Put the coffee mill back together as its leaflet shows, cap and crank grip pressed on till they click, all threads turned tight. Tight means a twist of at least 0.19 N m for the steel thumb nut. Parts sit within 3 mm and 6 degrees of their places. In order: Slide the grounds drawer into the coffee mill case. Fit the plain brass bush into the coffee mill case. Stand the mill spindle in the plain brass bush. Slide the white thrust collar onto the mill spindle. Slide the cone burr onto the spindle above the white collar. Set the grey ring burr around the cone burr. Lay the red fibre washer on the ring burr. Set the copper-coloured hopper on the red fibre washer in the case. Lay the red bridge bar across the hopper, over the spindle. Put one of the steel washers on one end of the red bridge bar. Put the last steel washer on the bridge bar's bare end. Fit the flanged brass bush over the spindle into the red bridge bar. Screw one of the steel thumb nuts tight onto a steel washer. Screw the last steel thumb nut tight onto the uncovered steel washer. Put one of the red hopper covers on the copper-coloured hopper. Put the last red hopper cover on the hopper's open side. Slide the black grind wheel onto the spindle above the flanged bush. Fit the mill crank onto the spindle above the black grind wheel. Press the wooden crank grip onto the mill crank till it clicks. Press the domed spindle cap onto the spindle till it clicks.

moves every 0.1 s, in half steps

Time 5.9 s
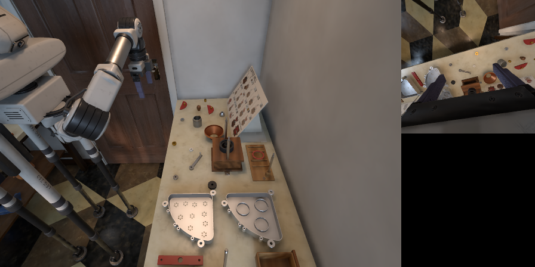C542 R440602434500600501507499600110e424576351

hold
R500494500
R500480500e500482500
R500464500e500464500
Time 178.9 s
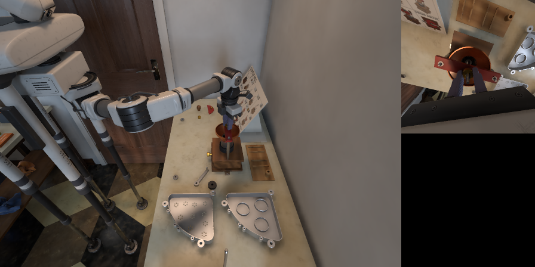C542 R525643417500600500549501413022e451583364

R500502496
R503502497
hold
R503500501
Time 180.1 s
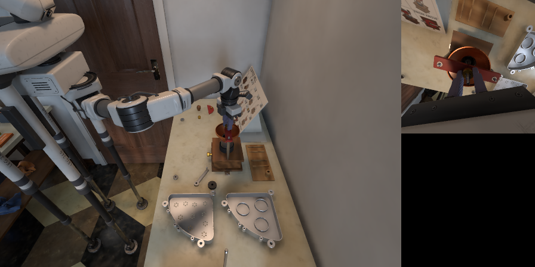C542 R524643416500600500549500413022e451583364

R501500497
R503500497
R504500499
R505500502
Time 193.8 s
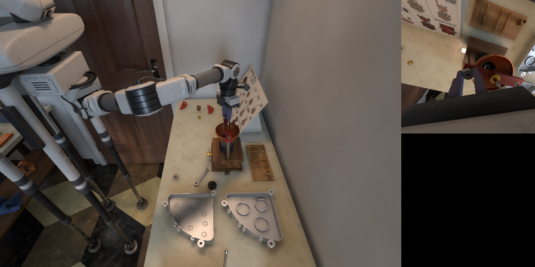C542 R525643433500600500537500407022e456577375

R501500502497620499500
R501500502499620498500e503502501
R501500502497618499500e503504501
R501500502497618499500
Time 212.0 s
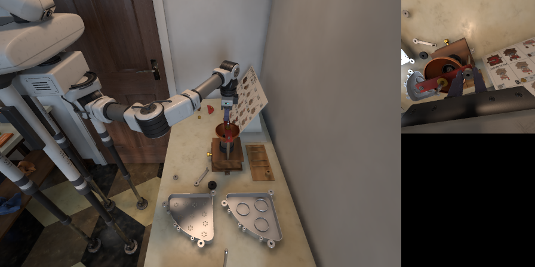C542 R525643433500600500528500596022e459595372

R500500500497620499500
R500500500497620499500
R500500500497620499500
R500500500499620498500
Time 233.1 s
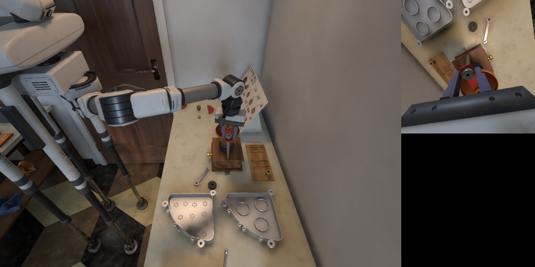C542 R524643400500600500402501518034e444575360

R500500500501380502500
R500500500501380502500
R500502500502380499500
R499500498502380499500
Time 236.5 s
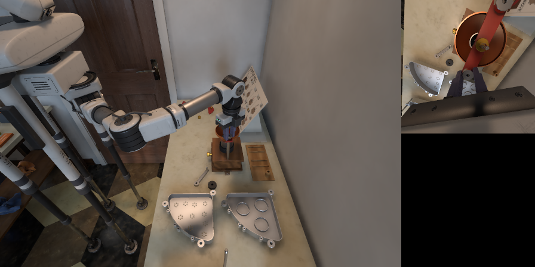C542 R524643399500600500588500548024e446592355

R500500500500620500500
R500500500500620500500
R500500500497620499500
R500500500498620501500
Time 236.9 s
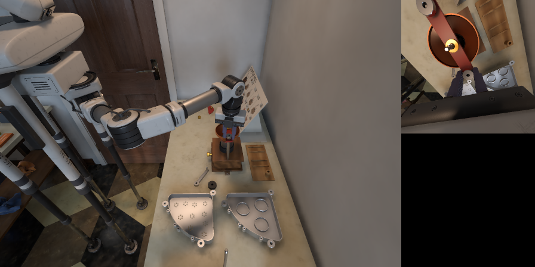C542 R524643399500600500592500461024e445589356

R501500502500620500500
R500500500499620498500
R500500500497620499500
R500500500498620501500
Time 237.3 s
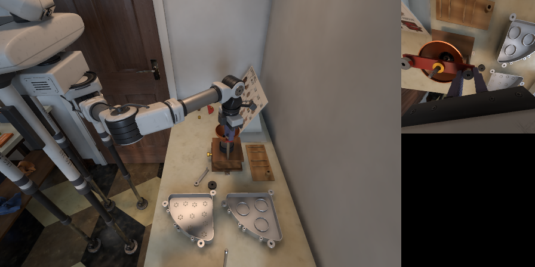C542 R524643400500600500527500404024e445586356

R500500500498620501500
R500500500497620499500
R500500500497620499500
R500500500498620501500
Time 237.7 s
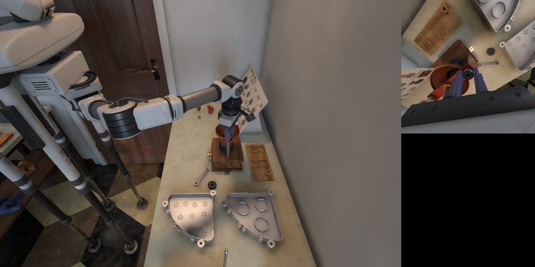C542 R524643400501600500442500419024e444582357

R500500500498620501500
R500502500498620501500
R500502500498620501500e498484507
R500502500498620501500
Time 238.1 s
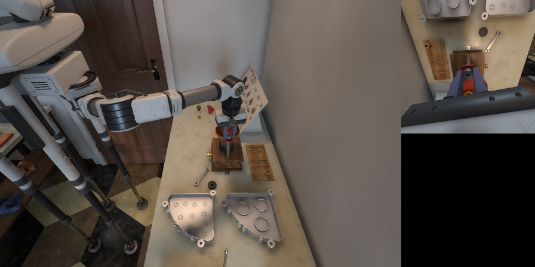C542 R524643400501600500400501495024e444577359

R500502500498620501500
R498502501500612500510
R498502501500576500509
R498502501498536501500
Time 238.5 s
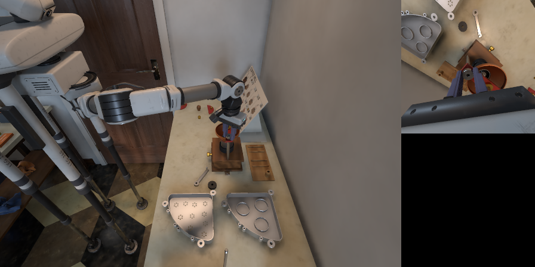C542 R524643400501600500424500565024e443573361

hold
R500500500500502500500
hold
hold
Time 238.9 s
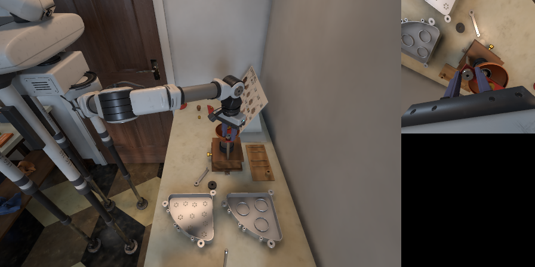C542 R524643400500600500428500569033e443572361

hold
hold
R502500499500450500500
R502500499500400500500
R502500499501382502500
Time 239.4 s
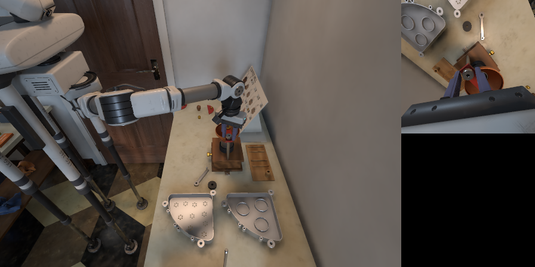C542 R524643400500600500408501539033e444575360

R500498500501380502500
R500498500502380499500
R499500498502380499500
R499500498500380500500
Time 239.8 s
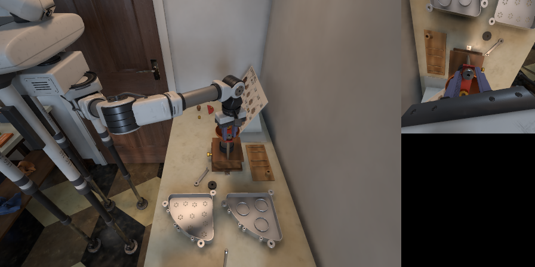C542 R524643399500600500412500452033e444580358

R500500500500380500500
R500500500500380500500
R501500502501380502500
R500502500501380502500
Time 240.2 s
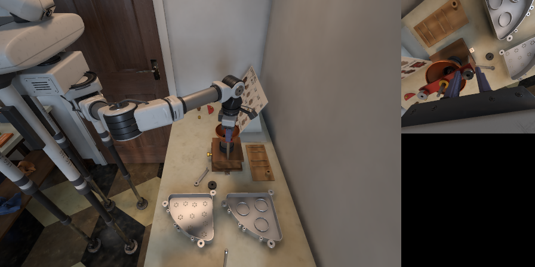C542 R524643399500600500482500402033e445584357

R500500500502380499500
R500500500502380499500
R500500500500380500500
R501500502500380500500
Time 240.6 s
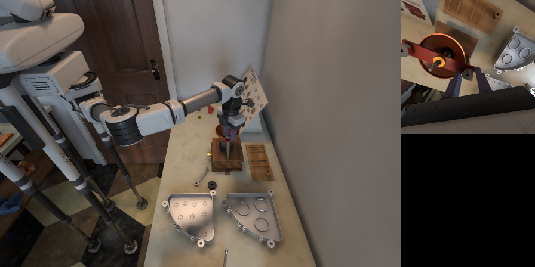C542 R524643399501600500566500425033e445588356

R500500500501380502500
R500500500501380502500
R500500500500380500500
R500500500500380500500
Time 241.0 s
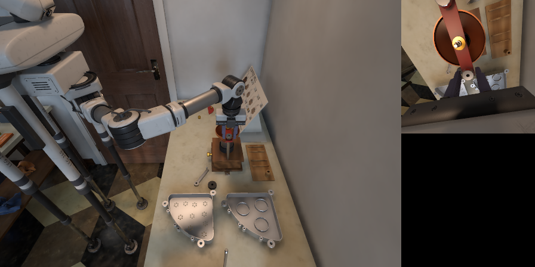C542 R524643400500600500600500505033e446591356

R500500500501380502500
R500500500503380501500
R500502500502382499500
R500500500500382500500
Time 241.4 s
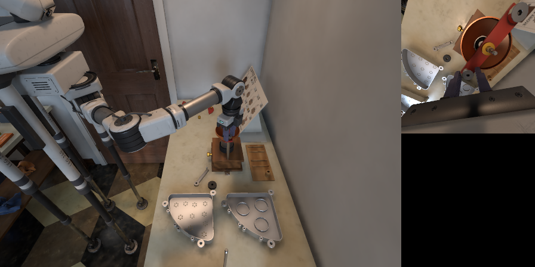C542 R524643399501600500559500581033e446593355

R500500500500388500467
R500500500501424502500
R500500500500464500500
R501500502500488500500
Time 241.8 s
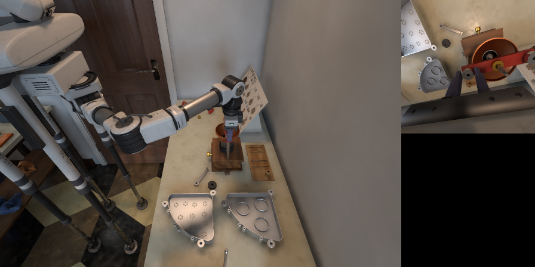C542 R524643399500600500507500600029e446594355

hold
hold
hold
hold
R500500500500550500500
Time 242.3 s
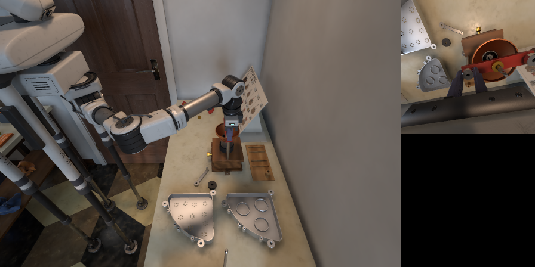C542 R524643400500600500508500600023e446594355

R500500500500600500500
R500500500500618500500e500496500
R500500500497620499500
R500500500497620499500
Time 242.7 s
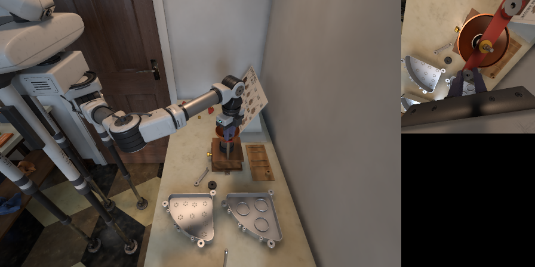C542 R524643399500600500582500557022e446593355

R500500500498620501500
R500500500500620500500
R500500500500620500500
R501500502498620501500
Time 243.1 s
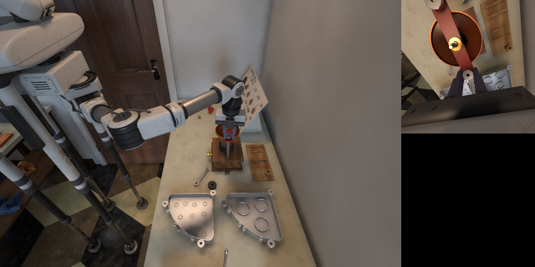C542 R524643399500600500596500472022e445590355

R501500502498620501500
R501500502497620499500
R502500499499620498500
R502500499499620498500
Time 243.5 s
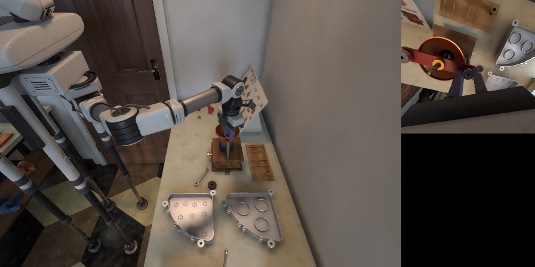C542 R524643399500600500538500407022e445587356

R502500499497620499500
R502502499497620499500
R502502499497620499500
R502502499497620499500
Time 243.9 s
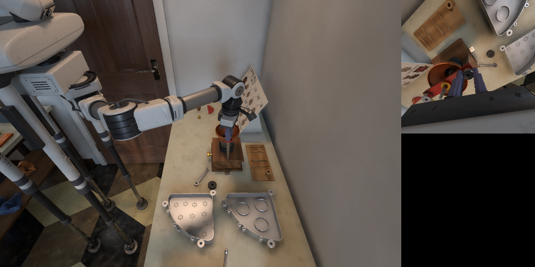C542 R524643400500600500451500413022e445583357

R502502499497620499500e500488504
R502502499498622501500
R502502499498622501500
R502502499498620501500
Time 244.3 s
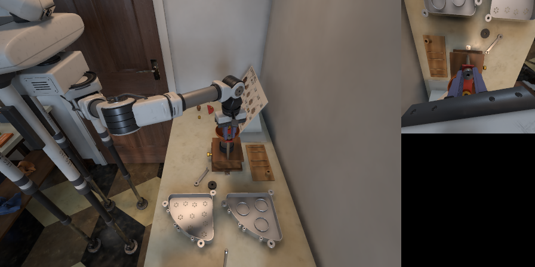C542 R524643400500600500401500484022e444580358

R502502499498620501500
R499502498498620501500
R499502498498612501511
R499502498498576501500
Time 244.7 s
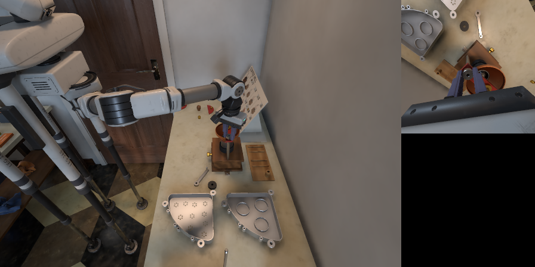C542 R524643400501600500422500563022e444574360

R499502498498536501500
hold
hold
R500500500
R501498502500500500500
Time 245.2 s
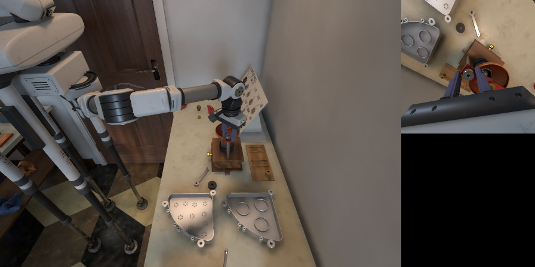C542 R524643399500600500428500569033e444573360

hold
R500500500
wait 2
R500500500500450500500
R500500500500400500500
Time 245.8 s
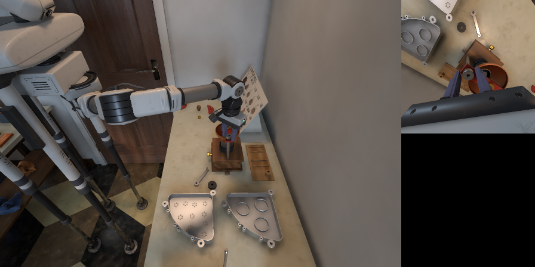C542 R524643399500600500419500558033e444574360

R500500500500382500500
R500500500500380500500
R500500500501380502500
R500500500501380502500
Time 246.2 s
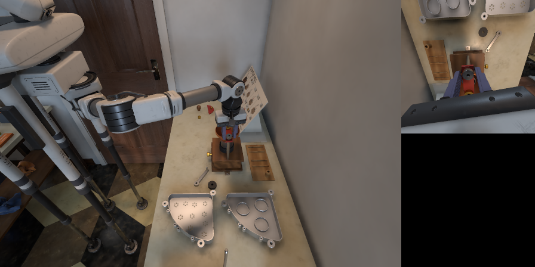C542 R524643400500600500404500474033e444579358

R500500500502380499500
R500500500502380499500
R499500498500380500500
R500500500500380500500
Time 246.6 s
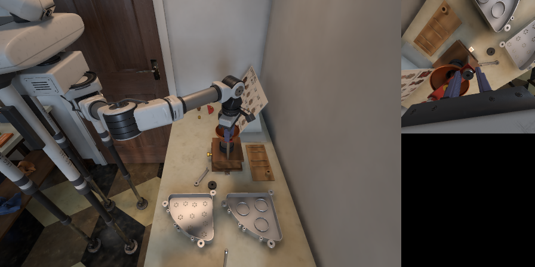C542 R524643399501600500450500413033e445584357

R500500500501380502500
R501500502501380502500
R501502502500382500500
R500500500502382499500
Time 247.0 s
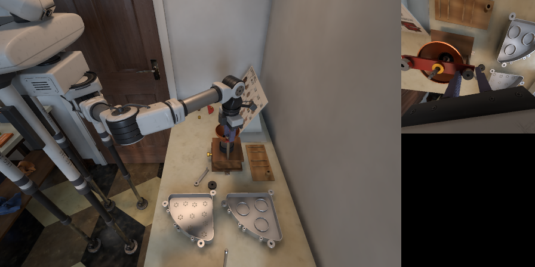C542 R524643400500600499547499412033e445587356

R500500500503380501500
R500500500500380500500
R500500500500380500500
R500500500500380500500
